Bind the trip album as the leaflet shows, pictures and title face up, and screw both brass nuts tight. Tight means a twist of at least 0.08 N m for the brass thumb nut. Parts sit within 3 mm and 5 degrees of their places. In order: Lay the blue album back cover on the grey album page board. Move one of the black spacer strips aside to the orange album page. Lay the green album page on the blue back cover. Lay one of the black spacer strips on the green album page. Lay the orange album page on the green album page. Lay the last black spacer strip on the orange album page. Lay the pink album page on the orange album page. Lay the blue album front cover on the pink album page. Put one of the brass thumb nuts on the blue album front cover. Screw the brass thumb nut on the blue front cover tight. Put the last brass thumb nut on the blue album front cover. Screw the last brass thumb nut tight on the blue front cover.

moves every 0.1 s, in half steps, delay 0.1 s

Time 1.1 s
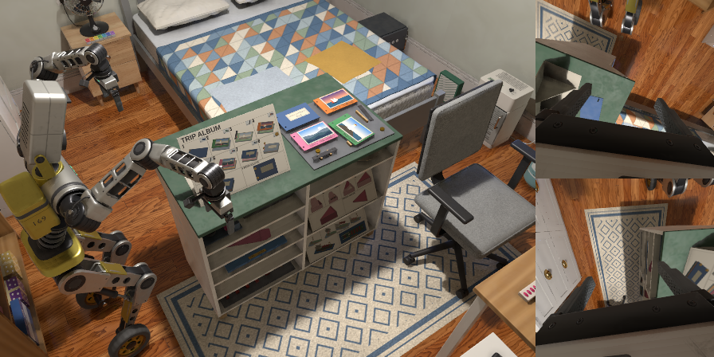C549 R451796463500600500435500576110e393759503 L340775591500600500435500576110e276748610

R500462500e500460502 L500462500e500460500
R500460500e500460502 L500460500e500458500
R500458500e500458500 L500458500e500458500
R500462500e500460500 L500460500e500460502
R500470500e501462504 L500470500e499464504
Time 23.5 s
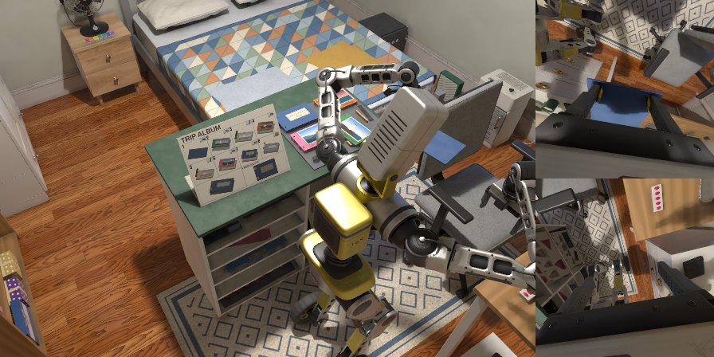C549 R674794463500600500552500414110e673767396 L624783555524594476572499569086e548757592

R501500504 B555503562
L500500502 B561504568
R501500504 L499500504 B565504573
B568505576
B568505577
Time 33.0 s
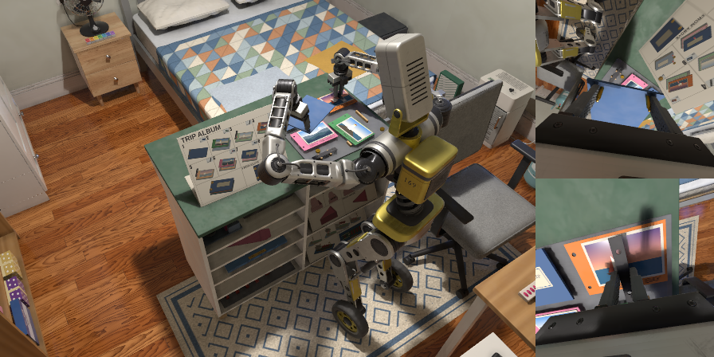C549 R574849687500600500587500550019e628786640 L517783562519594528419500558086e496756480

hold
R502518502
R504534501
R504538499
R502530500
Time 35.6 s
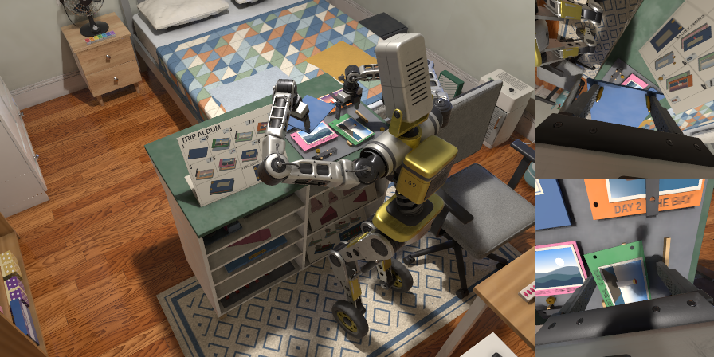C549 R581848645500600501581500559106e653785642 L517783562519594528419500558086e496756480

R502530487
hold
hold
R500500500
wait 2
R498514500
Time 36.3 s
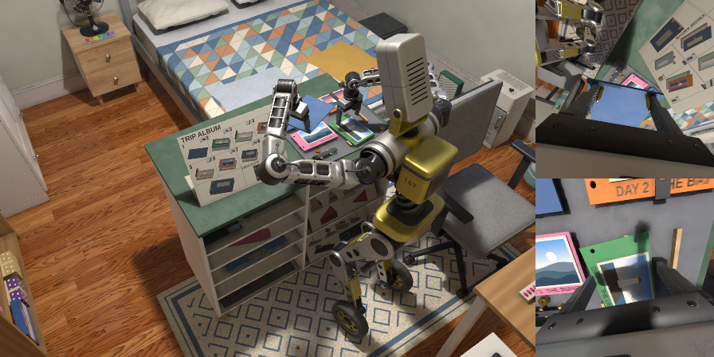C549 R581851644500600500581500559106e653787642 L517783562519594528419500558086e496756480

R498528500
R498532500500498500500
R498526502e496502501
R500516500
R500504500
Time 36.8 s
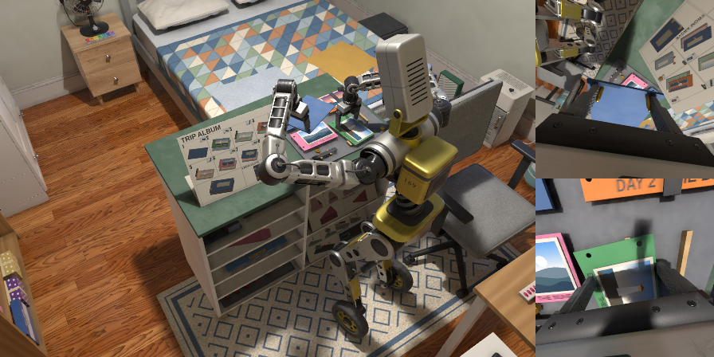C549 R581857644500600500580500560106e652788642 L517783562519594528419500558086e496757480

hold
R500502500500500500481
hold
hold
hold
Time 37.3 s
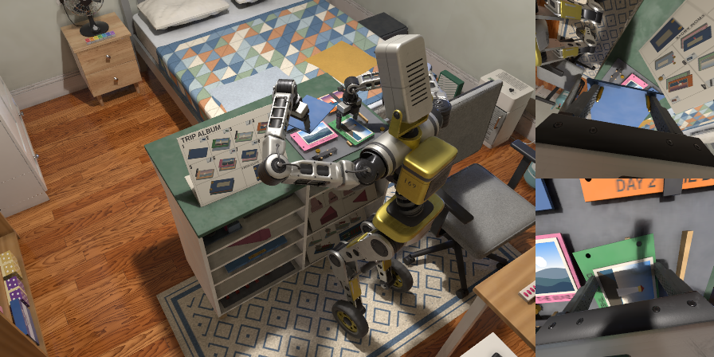C549 R581857644500600500580500560097e652788642 L517783562519594528419499558086e496757480

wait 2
R500480500 L511510514500502500500
R504454501500498500500 L526522530500504500500
R514432510500486500500 L542538547500506500500
R526426517500470500500 L550546560502506500500
R535432522500452500500 L556552567502508500500e499494569
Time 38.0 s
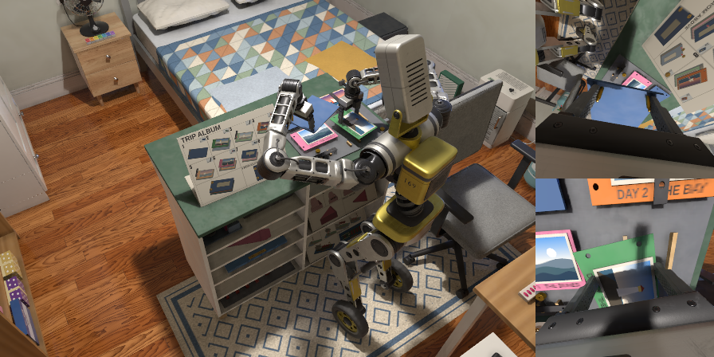C549 R585843647500600501570500571097e656784642 L526792573520594527421499562086e495757489

R544444526500438500500 L558554570502508500500e503494577
R548452529500432500500 L560554570500508500500e506498582
R551454531500432498500 L560554570500508500500e510504586
R551456531500432498500 L558554570502508500500e514508585
R551456531500430498500 L556554571502508500500e518512584
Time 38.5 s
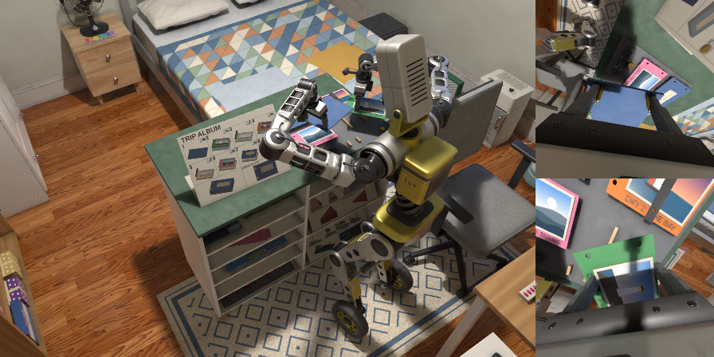C549 R597830654500600500515500599097e667779640 L542806592522594525426499567086e497757511

R551456531500430500500 L558554568502508500500e525516587
R551458531500430500500 L558554570502508500500e531520586
R551456531500430500500 L558552570502508500500e537520585
R549458531500432498500 L558554570502508500500
R542462527500442498500 L558554570502508500500
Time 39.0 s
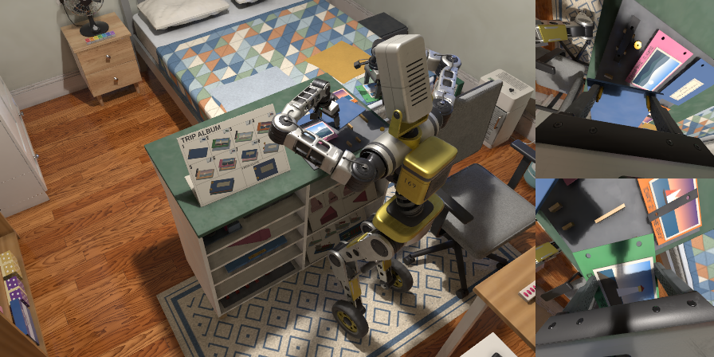C549 R610820662499600500459500591097e677776637 L556820608524594523431499572086e505762534

R532472520500454500500 L558554570502508500500
R518484511500474500500 L558554570502508500500
L556554571502508502500e567534573
R500500500 L556554571500508500500
R500500500 L556554571502506500500
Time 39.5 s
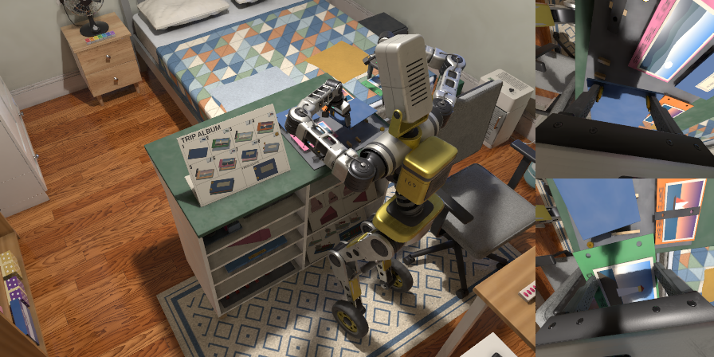C549 R614816664500600500441500580097e679776636 L572834627525594521437499577086e522772553

L550556570502506500500
L540556570502506502500
L522548559502504500500
R500500500500498500500 L504538542
L494520523
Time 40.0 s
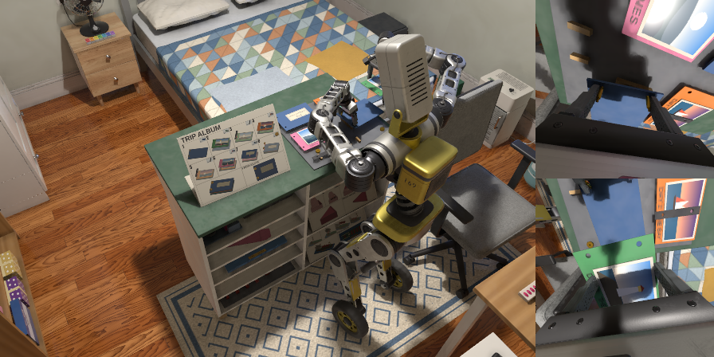C549 R614816664500600500440500580097e679776636 L581848643526594521440499580086e541785564

hold
hold
hold
hold
L500500500500500500500
L500502500
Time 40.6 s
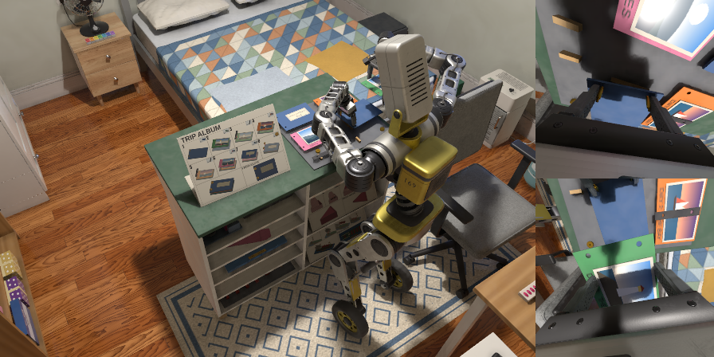C549 R614816664500600500440500580097e679776636 L580849643526594521440499580086e543786564

L500516500
L500530500500500502500
L500534500
L502528500
L500516500
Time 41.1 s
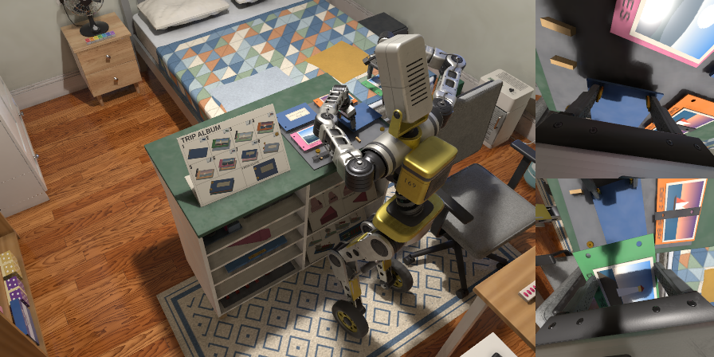C549 R614816664500600500440500580097e679776636 L580855643525594521440498580086e544789564

hold
hold
L500500500500500500500
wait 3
L500500500500500500516
hold
hold
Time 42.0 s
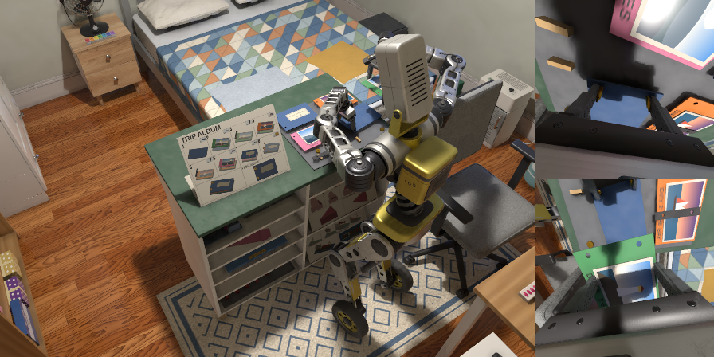C549 R614816664500600500440500580097e679776636 L580855643526594521440499580102e544790564

hold
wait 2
R491514494 L500476500501500504500
R479530486 L497448496499500504500
R467550478 L489424484
R458562471 L477416468496502503500
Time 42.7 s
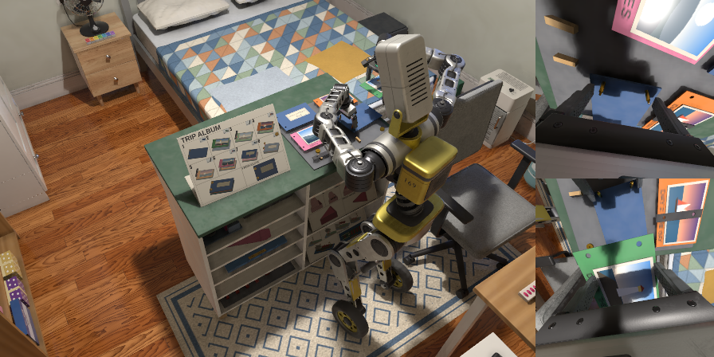C549 R611820663500600500440500580097e677777637 L580848643524595521440498580102e541784564

R451572467 L464424448495502505500e434438472
R449574467500498502500 L454440429493502507500
R448574473 L446454419493502507500
R450568481 L443460415495504505500
R456554494 L443462413495504505500e427462439
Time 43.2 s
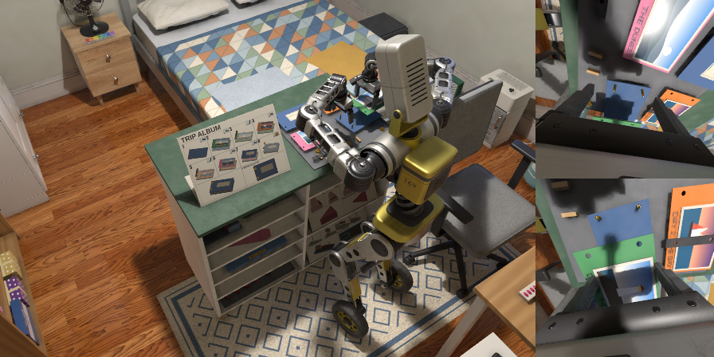C549 R598840655499600500439500579097e668783640 L569831626519597517441497581102e521771553

R468536504 L443464413493502505500e437460437
R483518505 L443464413493502505500e442466434
R494506501 L443464413493502505500e446472429
L443462413493502505500e451472426
L443464415493504505500e460474428
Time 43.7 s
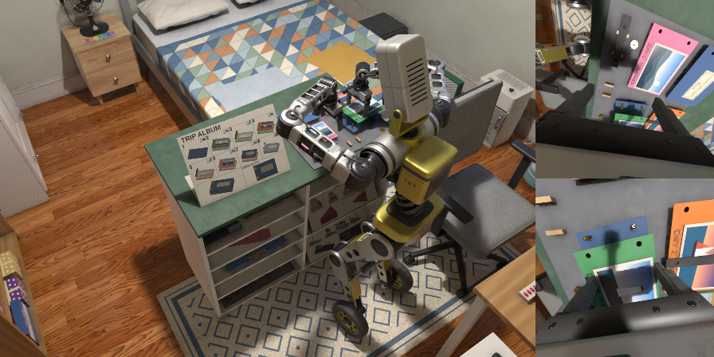C549 R592847655499600500439500579097e663785641 L552820601514598512443498582102e506762534

L443464415493504507500
L443464413493502507500
L443462413493502505500
L443462413493502505500
L443462415493502507500e481486412
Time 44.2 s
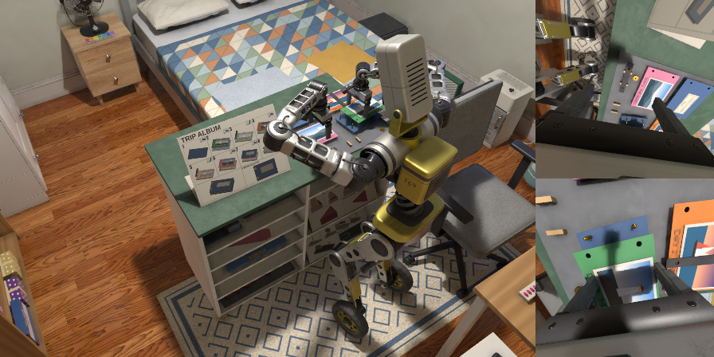C549 R592847655499600500439500579097e663785641 L539811581509599507445499584102e497757512

L443464413493504505500e487488411
L443462413493504505500
L443464413493502505500
L443464417495502507500
L446464421495502507500
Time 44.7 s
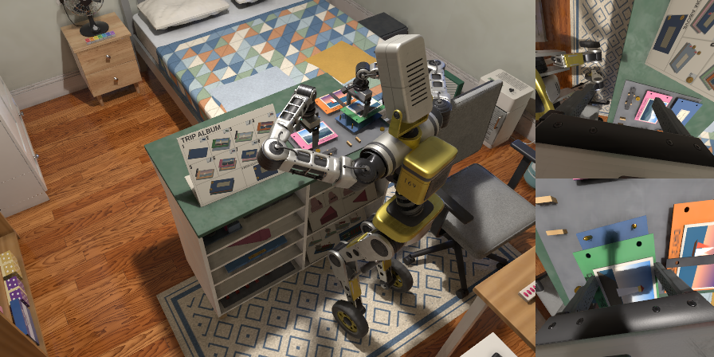C549 R592847655499600500439500579097e663785641 L524801559503600503447499585102e494757489

L457470435495502505500
L468480451494502503500
L483490475
L492496491
hold
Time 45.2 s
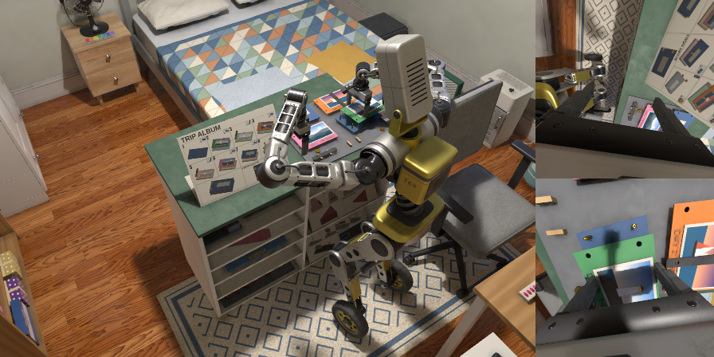C549 R592847655499600500439500580097e663785641 L515796546500600500448500586102e495759479

hold
hold
R488502492
R479504484
R476504480
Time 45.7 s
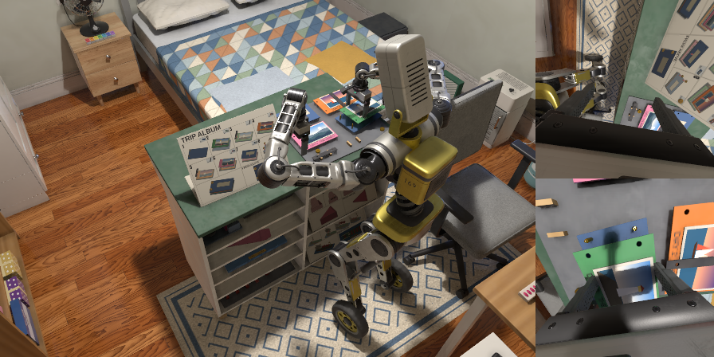C549 R589847653499600500439500579097e661785641 L515796546500600500448500585102e495759479

R483504485
R490506492
R495510497
R500516500
R500520500
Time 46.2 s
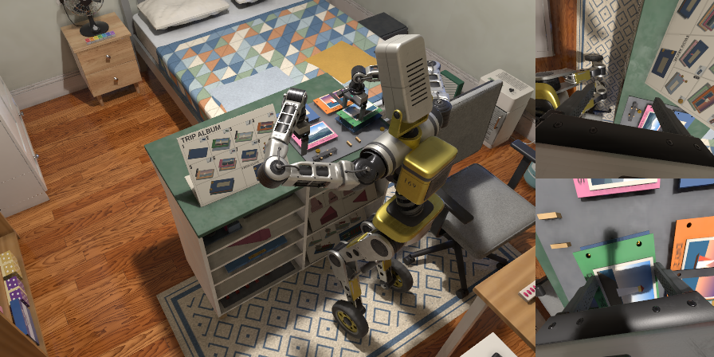C549 R588850651499600500439500579097e659786641 L515796546500600500448500585102e495759479

R500522500
R500522500
R500522500
R500520500e498498500
R500512500e498498500
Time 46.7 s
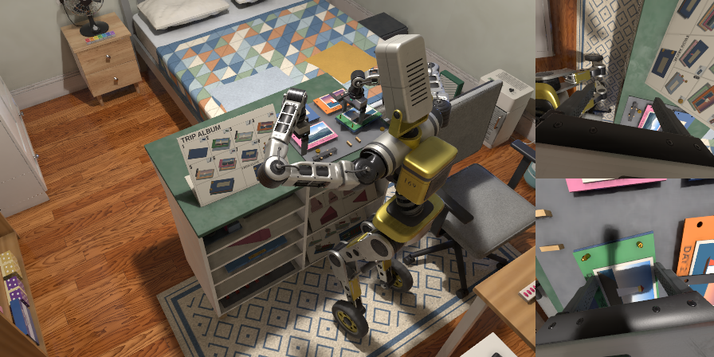C549 R588855651499600500439500579097e658788641 L515796546500600500448500586102e495759479

Re498500500
R500502500
hold
R500502500500500502514
R500502500500500502509
hold
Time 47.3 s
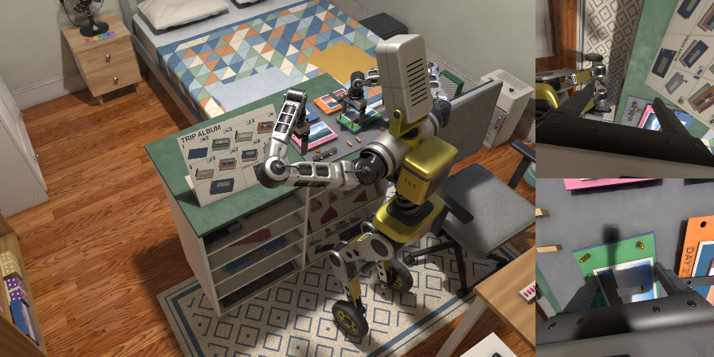C549 R588856651499600500439500579109e658788641 L515796546500600500448500585102e495759479

hold
hold
hold
R500476502
R499448504500504500500
R493430516500520500500
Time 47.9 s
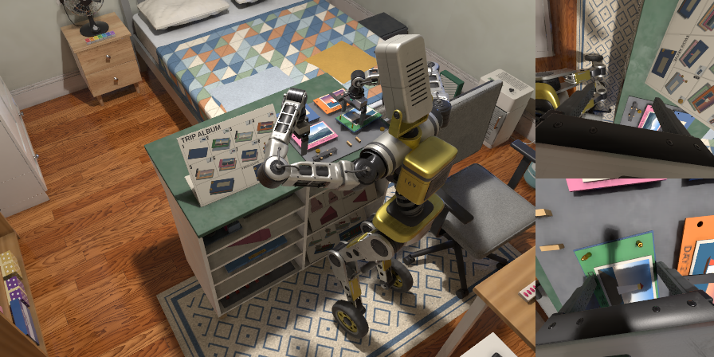C549 R587849652499600500441500581106e659786641 L515796546500600500448500585102e495759479

R489430529500542500460
R482446546500564500460
R478466557500578500460
R476482566500584500463
R476492568500586498500
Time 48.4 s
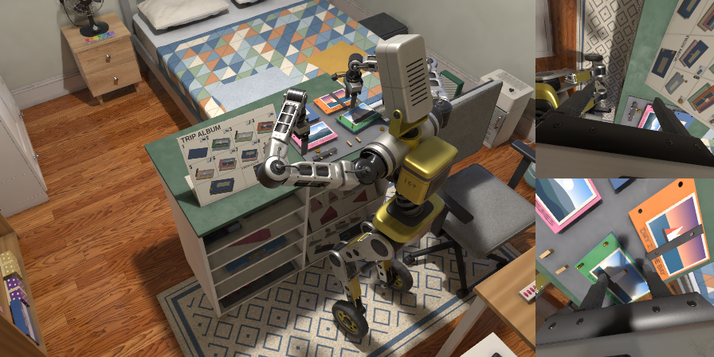C549 R582838666499600500502500600031e652782642 L515796546500600500448500585102e495759479

R477496570500586500500
R477496570502586500500
R476502568502586500500
R476512566502584500500
R480534555500578500500
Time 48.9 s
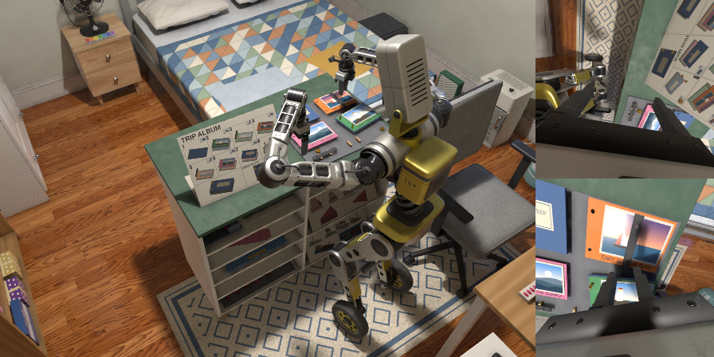C549 R577839682500600500567500574031e637783642 L515796546500600500448500586102e495759479

R487552539500566500500
R494554522502540500500
R498544509
R498526502
hold
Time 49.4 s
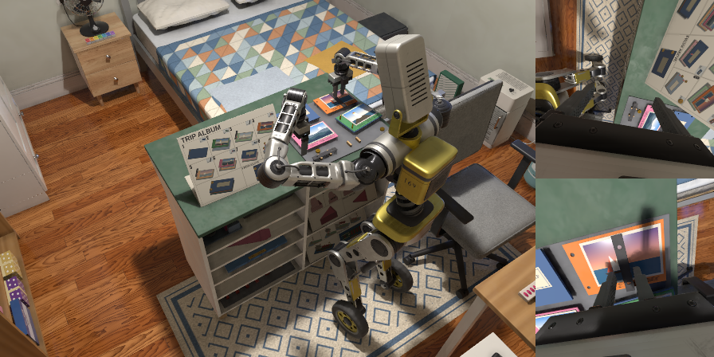C549 R575850687500600500587500549031e628788640 L515796546500600500448500586102e495759479

hold
hold
hold
R502516500
R502530500
R502534500
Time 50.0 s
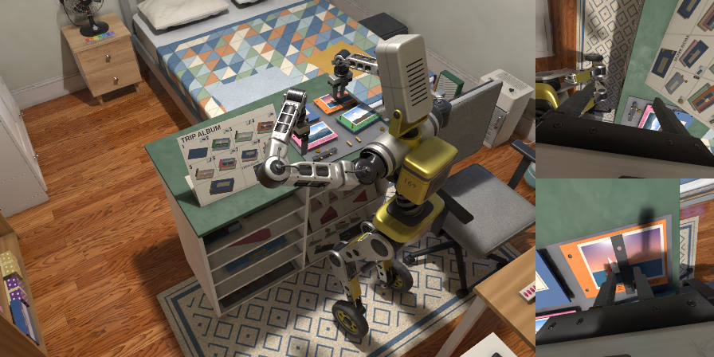C549 R575854687500600500587500550031e628789639 L515796546500600500448500585102e495759479

R498526500
R500516498
hold
hold
R500502500500500500482
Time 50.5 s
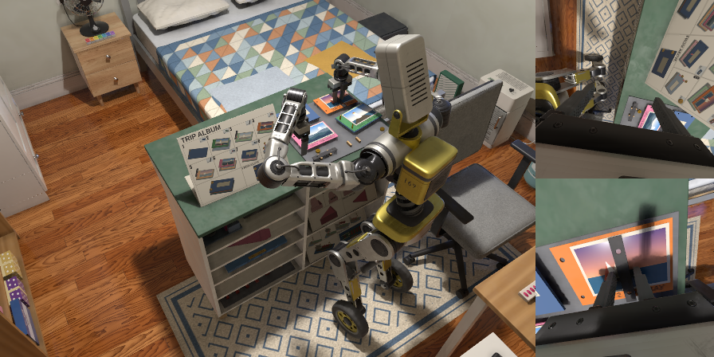C549 R575856687500600500587500550030e628791639 L515796546500600500448500585102e495759479

hold
hold
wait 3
R500484500
R502462500
R506436491500498500500
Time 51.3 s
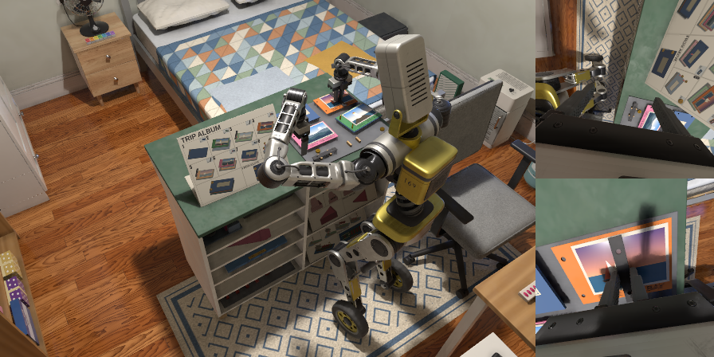C549 R575853687500600500587500550019e629789640 L515796546500600500448500585102e495759479

R514426477e547456513
R530440456500494500500e572464517
R546464434498492500500 Le502494498
R554488422498492500500
R556500420498492500500 L502500500
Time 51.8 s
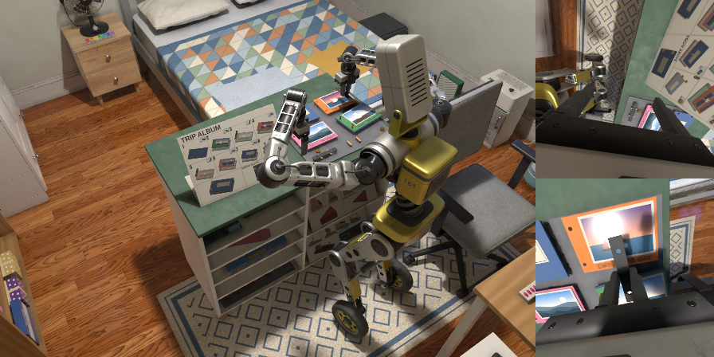C549 R584840674499600501584500554019e649782643 L515795546500600500448500585102e495758479

R556508418498492498500
R555508416498492498500
R550514419500492500500
R541520427500494500500
R516528456
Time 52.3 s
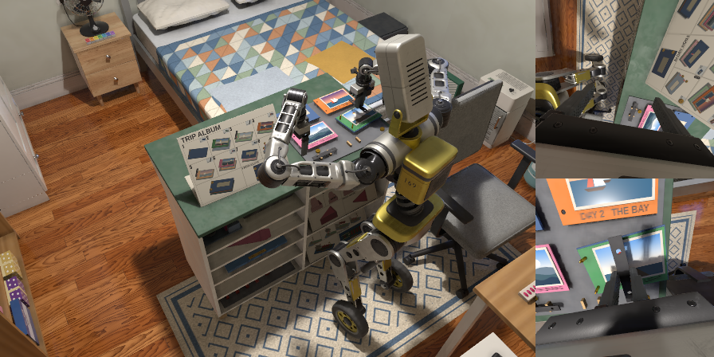C549 R597843653499600501580500560019e668783640 L516796546500600500448500586102e495758479

R491530485
R486522501
R494508501
hold
hold
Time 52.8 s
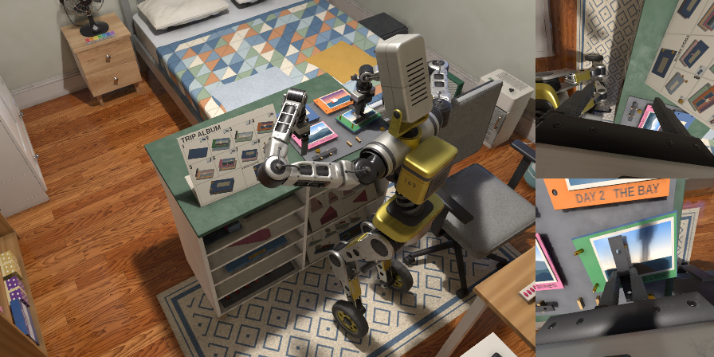C549 R596847651500600501580500560019e667784640 L515796546500600500448500585102e495758479

hold
R484500491
R468502484500498500500
R459502477
R459502475
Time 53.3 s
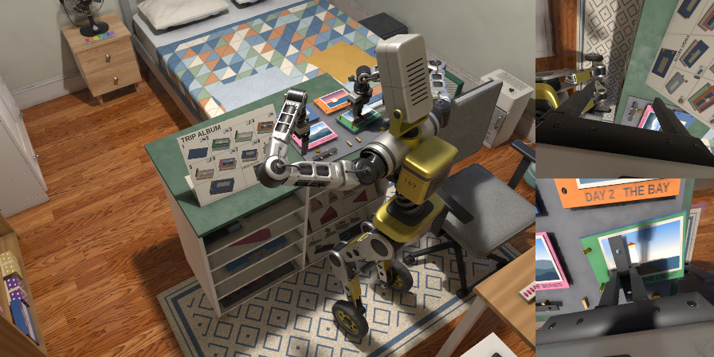C549 R590848649500600501579500561019e662785641 L515796546500600500448500585102e495758479

R459502475
R459502477
R464502481498500500500
R472502483
R484506491
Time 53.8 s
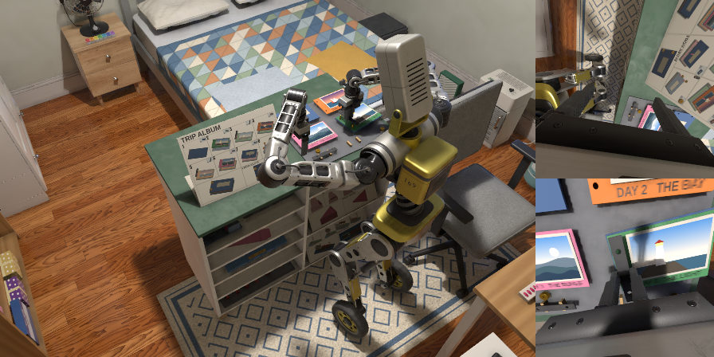C549 R580848642500600500579500561019e653786642 L515796546500600500448500586102e495758479

R493510497
R500514500
R502518500
R500520500
R500522500
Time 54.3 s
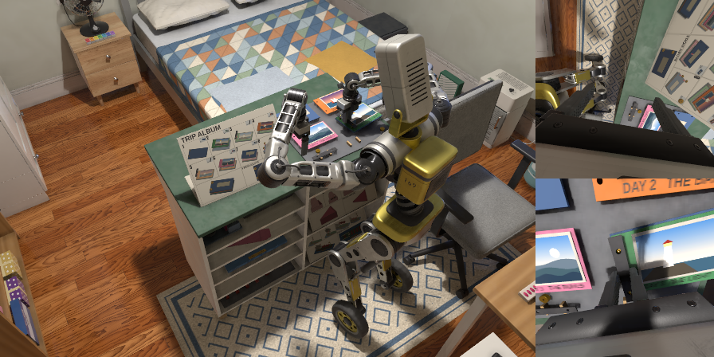C549 R580852642500600500579500561019e652788642 L515796546500600500448500586102e495758479

R500522500
R500518500
R500512500
hold
hold
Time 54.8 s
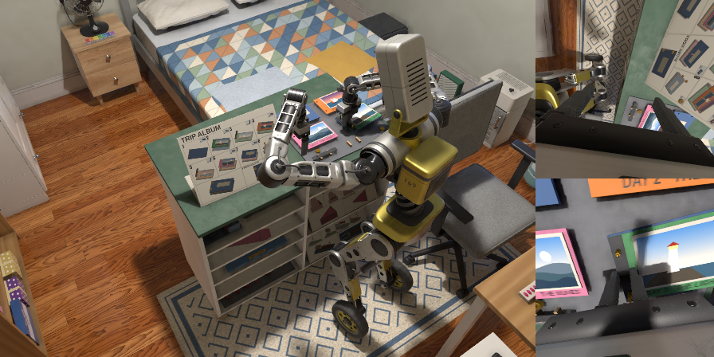C549 R580856642500600500579500561019e651790642 L515796546500600500448500585102e495758479

R500500500500500500514
R500500500500500500505
hold
hold
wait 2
R498476500
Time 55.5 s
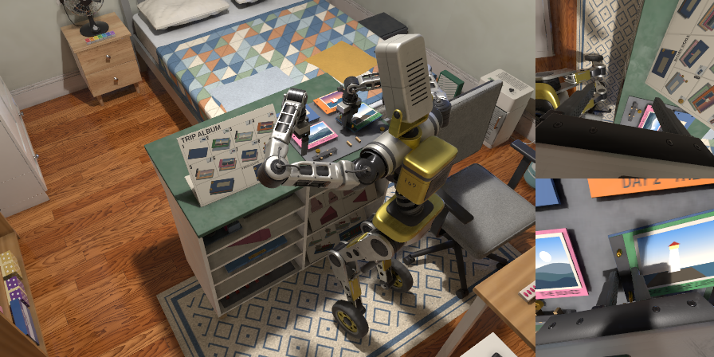C549 R580856642500600500579500561024e651790642 L515796546500600500448500585102e495758479

R499450504500496500500
R493430518500482500500
R486428533500466500540
R478446553500448500540e474472503
R472468568500434500540e464476503
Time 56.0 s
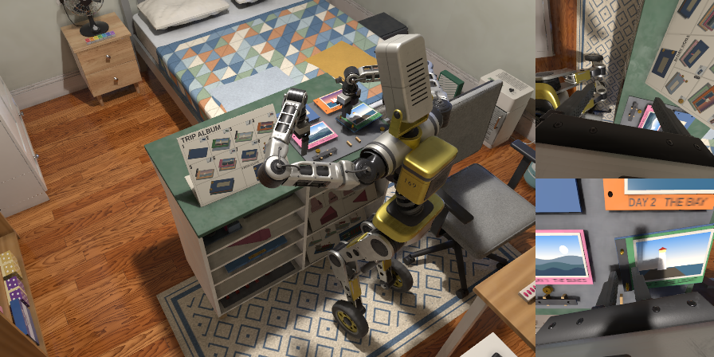C549 R578841647499600500567500574054e649783642 L515796546500600500448500585102e495758479

R470486577500428500540e455490500 Le500500500
R466494580500426500528
R468498579502426500500
R468502579502426500500
R466504580502426502500
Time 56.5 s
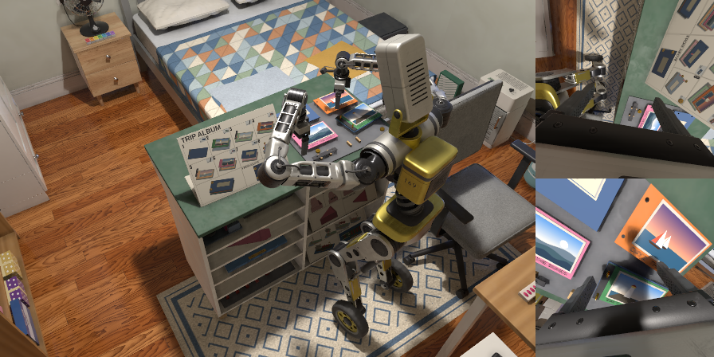C549 R570838668500600499508501600106e635782641 L515796546500600500448500586102e495758479

R468514577500426502500
R474536564502434500500
R480554547502444500500
R490556524502466500500
R498546509
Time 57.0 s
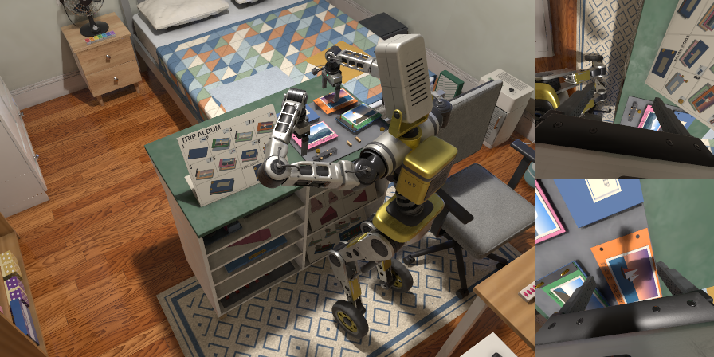C549 R563847684500600499451501587106e615786635 L515796546500600500448500585102e495758479

R500528502
hold
hold
hold
hold
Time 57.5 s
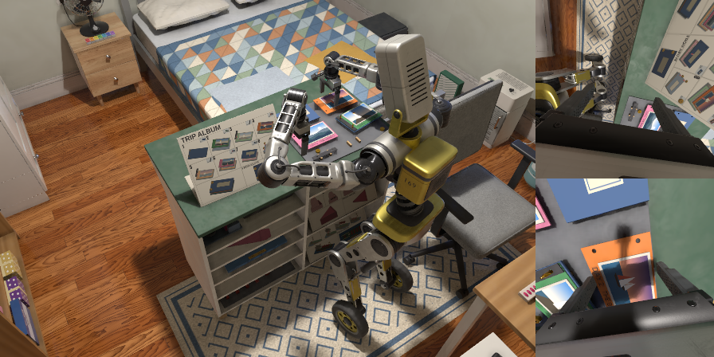C549 R563851684500600500450500587106e614788634 L515796546500600500448500586102e495758479

R500514500
R500528500
R498532498
R498526498
R498514498500500502500
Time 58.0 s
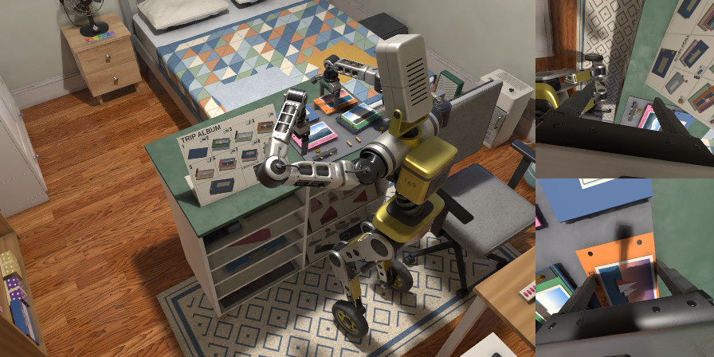C549 R563857684500600500450500587106e612791632 L515796546500600500448500585102e495758479

R500506502
hold
R500502500500500500481
hold
hold
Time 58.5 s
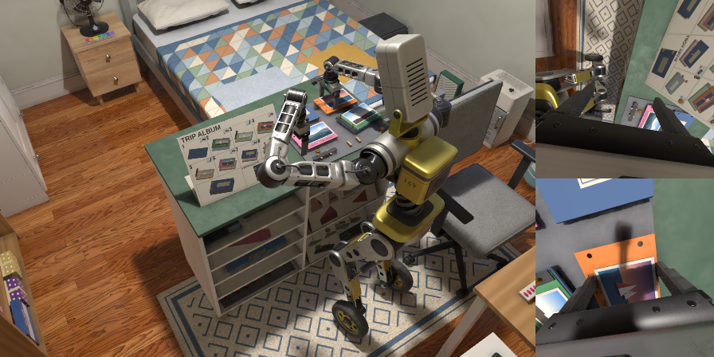C549 R563857684499600500451500587097e612791633 L515796546500600500448500585102e495758479

hold
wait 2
R500480502
R502456500
R510430490500498500500
R524420477500494500500
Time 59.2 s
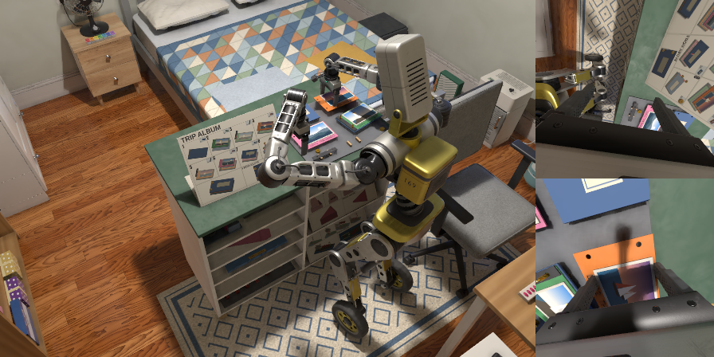C549 R564847683500600500450500586097e618787636 L515796546500600500448500585102e495758479

R542438463500492500500
R553468449500492500500
R563490437498492500500
R572498429498490500500
R577506424498490498500
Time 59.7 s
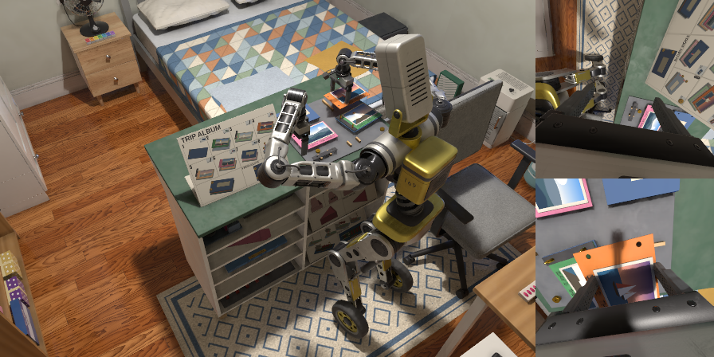C549 R578840670499600501443499582097e646783643 L515796546500600500448500585102e495758479

R575512422498490498500
R559520434498492498500
R531530457
R508532478
R500518492
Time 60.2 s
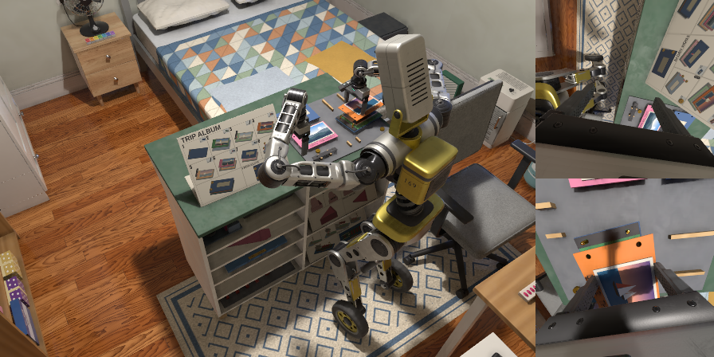C549 R590847656500600500439500579097e660785641 L515796546500600500448500585102e495758479

hold
hold
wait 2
R494502489
R490504480
R490504480500500502500
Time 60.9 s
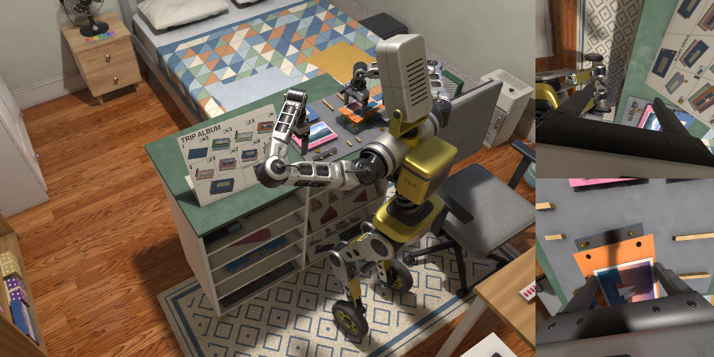C549 R589847654499600500439500579097e660785641 L515796546500600500448500586102e495758479

R493504485
R496506491
R497510496
R500516500
R500524500e498500500
